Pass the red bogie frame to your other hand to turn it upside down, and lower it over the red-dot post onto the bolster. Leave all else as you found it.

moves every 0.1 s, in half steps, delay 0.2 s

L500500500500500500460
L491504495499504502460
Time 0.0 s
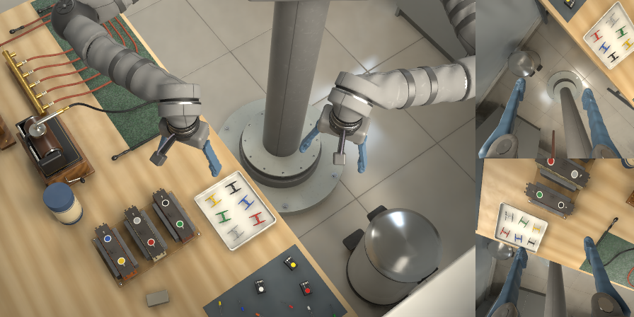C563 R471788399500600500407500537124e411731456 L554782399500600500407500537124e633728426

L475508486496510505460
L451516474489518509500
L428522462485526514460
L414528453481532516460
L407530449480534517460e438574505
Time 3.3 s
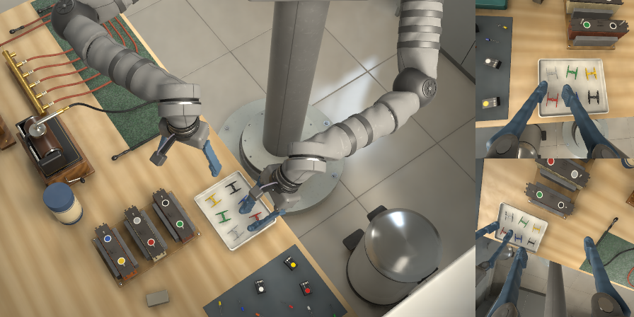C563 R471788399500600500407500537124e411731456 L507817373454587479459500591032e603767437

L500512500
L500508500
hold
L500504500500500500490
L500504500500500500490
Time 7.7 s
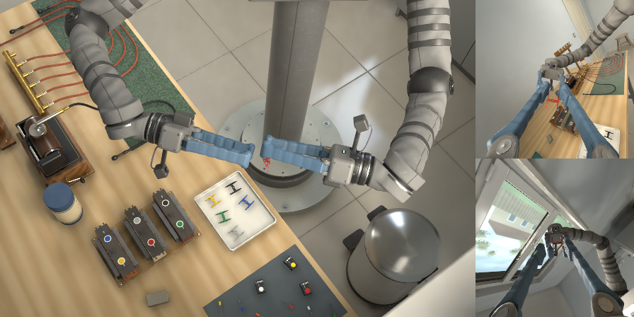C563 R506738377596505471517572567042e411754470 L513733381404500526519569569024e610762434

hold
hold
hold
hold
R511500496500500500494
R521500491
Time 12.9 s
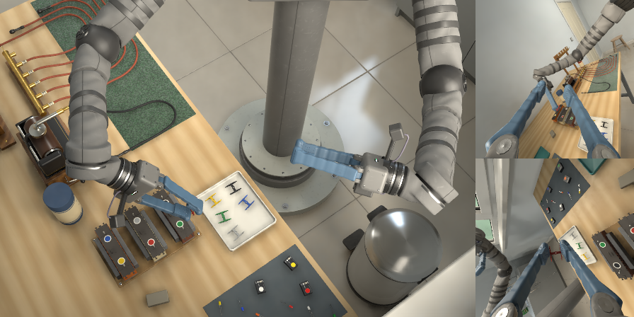C563 R476775362572568485431572491024e420748453 L527732377404498529519571568040e616759433

R453548481470484535500
R453546478471482533500
R454546479473482535500
R454548479473482535500
R456548481472482536500
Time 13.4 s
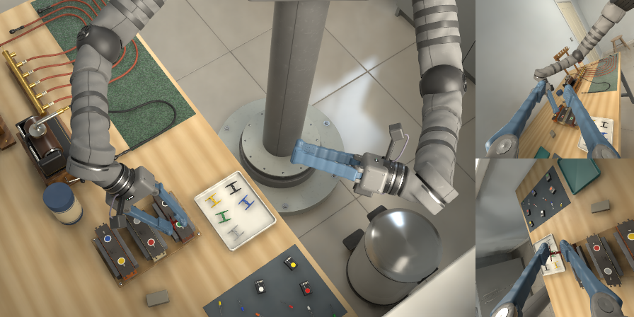C563 R466785358556580478418548468024e420749453 L527732377404498529519571568040e616759433

R457550482470482535500
R459552483470482535500
R463552484471484533500
R468550485474486530500
R475544489480490523500
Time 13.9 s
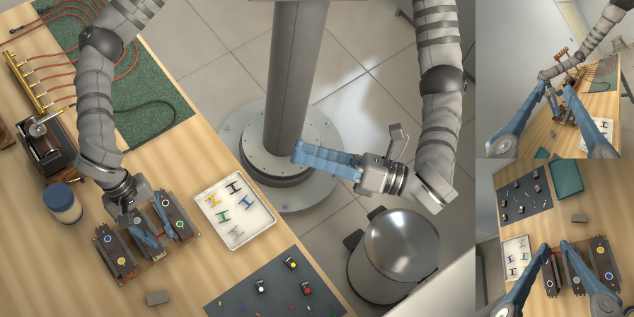C563 R457796354538586467416517449024e420753456 L527732377404498529519571568040e616759433

R484532494488494514500
R493520496
R498510499
hold
hold
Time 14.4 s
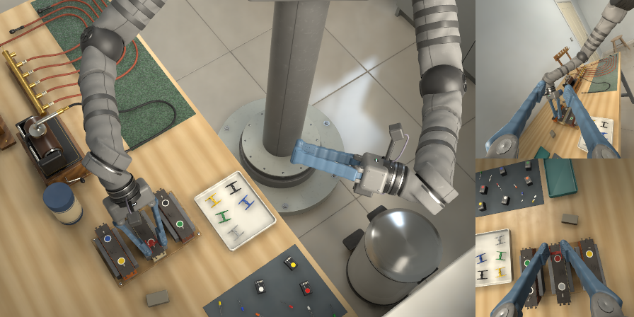C563 R453804352529587459418501443024e420757460 L527732377404498529519571568040e616759433

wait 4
R500502500
R500506500
R500510500
R500510500
R500508500
R500506500
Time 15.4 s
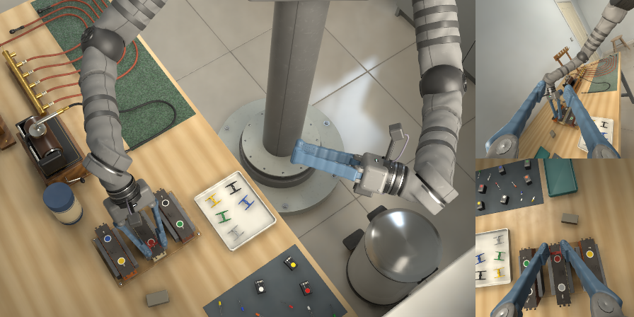C563 R453805352529587459418501443024e420758460 L527732377404498529519571568040e616759433

R500506500
R500508500
R500508500
R500512500
R500500500
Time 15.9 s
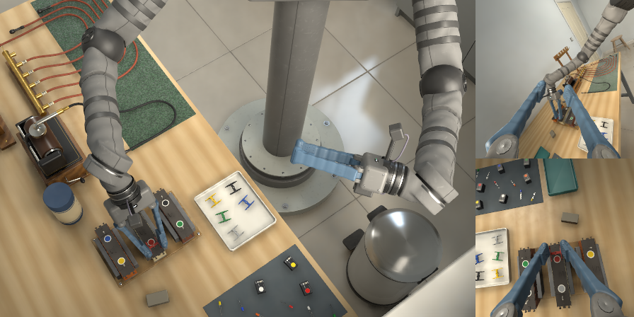C563 R453806352529587459418501443024e420758460 L527732377404498529519571568040e616759433

hold
hold
hold
hold
hold
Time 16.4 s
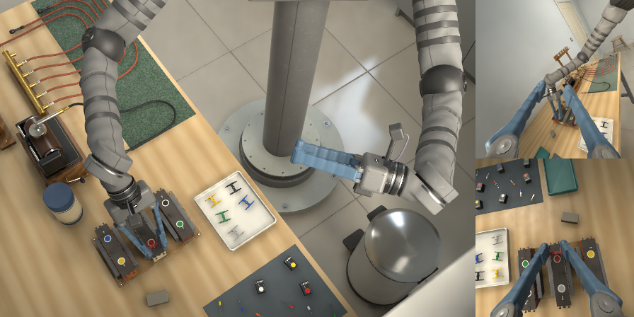C563 R453806352529587459418501443024e420758460 L527732377404498529519571568040e616759433

hold
R500496500
R500494500
R501494498
hold
R503500497
R501504498
hold
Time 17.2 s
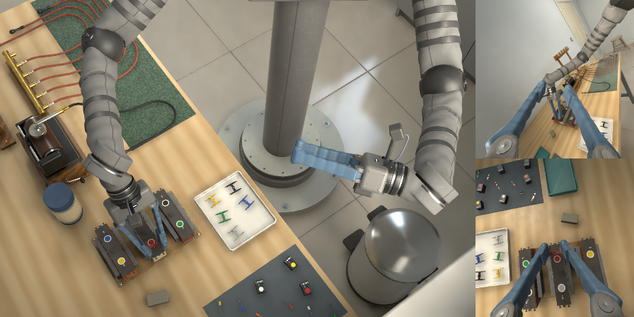C563 R453805352529587459418501443024e420758460 L527732377404498529519571568040e616759433

R500506500
R500506500
R500508500
R500512500
R500500500
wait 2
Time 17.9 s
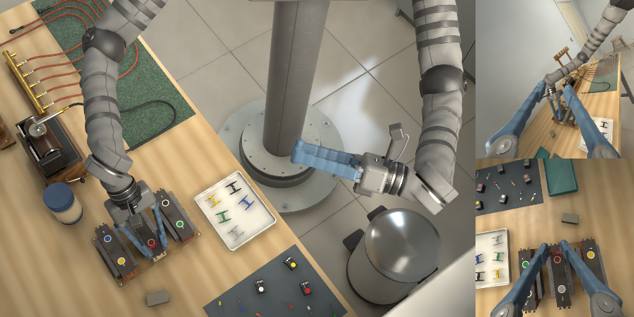C563 R453806351529587459418501443024e420758460 L527732377404498529519571568040e616759433

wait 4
R500498500
R500496500
R499494502
hold
R499500502
hold
R500506500
R500506500
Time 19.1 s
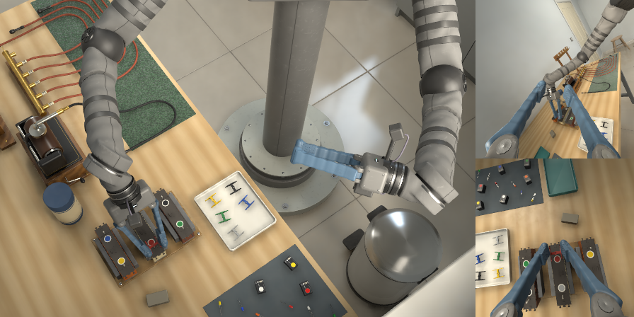C563 R453805352529587459418501443024e420758460 L527732377404498529519571568040e616759433

R500508500
R500506500
R500510500
R500512500
R500514500
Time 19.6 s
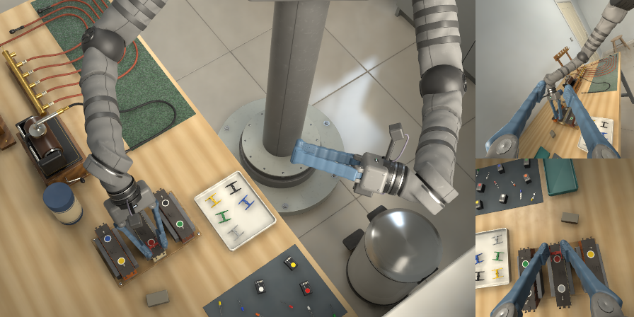C563 R453806352529587459418501443024e420758460 L527732377404498529519571568040e616759433

R500510500
R500508500
R500506500
hold
hold
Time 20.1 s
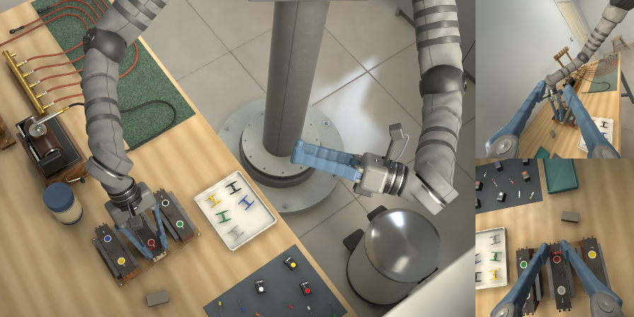C563 R453808352529587459418501443024e421759460 L527732377404498529519571568040e616759433

hold
R500502500500500500513
hold
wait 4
R500498500
R500492500
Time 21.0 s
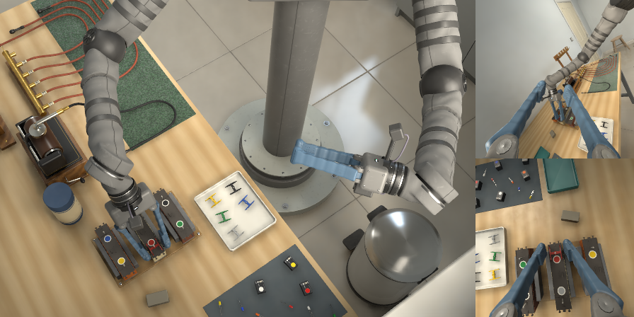C563 R453809352529587459418501443038e421759460 L527732377404498529519571568040e616759433

R500482500
R497460503
R495440506500500500523
R491418513
R487402518
R486408520
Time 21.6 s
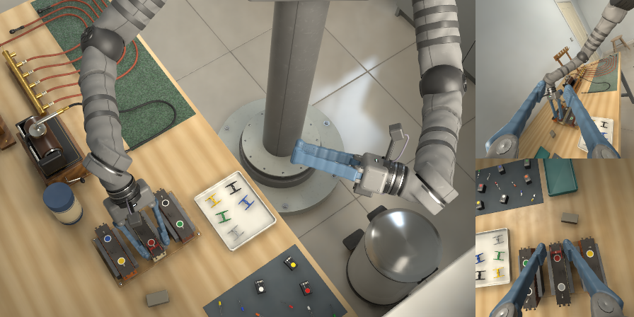C563 R453803352529587459418501443038e419757460 L527732377404498529519571568040e616759433

R487424518
R492452512
hold
hold
hold
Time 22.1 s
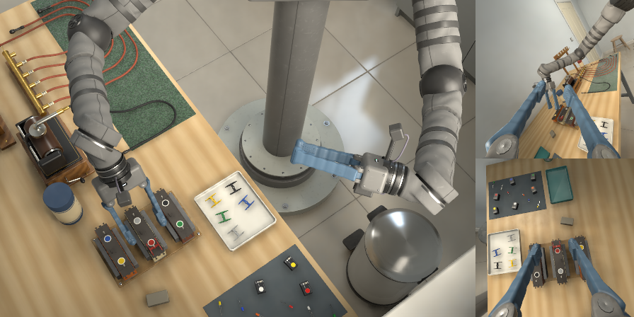C563 R450786356529587459417500443061e414749462 L527732377404498529519571568040e616759433

hold
hold
hold
hold
hold
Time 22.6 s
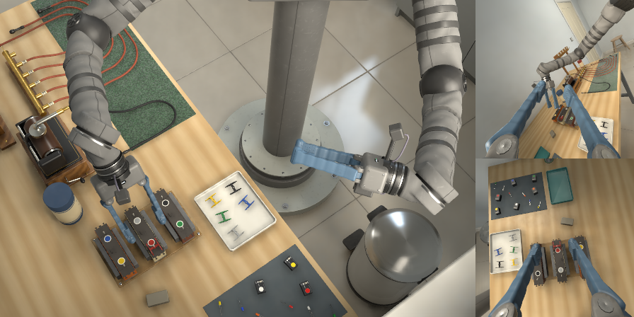C563 R450785356529587459418501443061e413749462 L527732377404498529519571568040e616759433

hold
hold
hold
hold
hold
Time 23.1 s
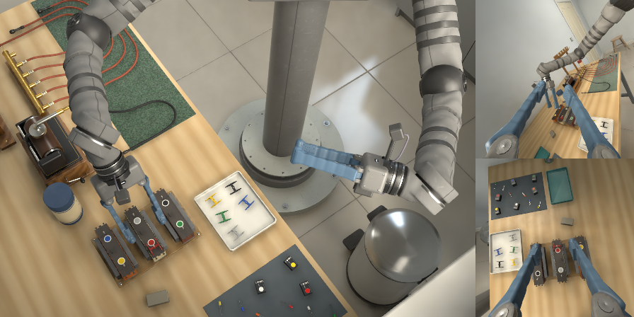C563 R450785356529587459418501443061e413749462 L527732377404498529519571568040e616759433

done
